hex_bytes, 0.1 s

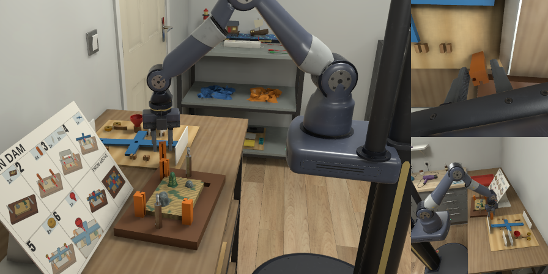R -132 581 1184, 0 100 0, 99 0 12, 36. Base. Camera 1492, 0 42 91, 100 -1 0

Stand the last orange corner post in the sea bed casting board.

800800800800800800FEF800800800
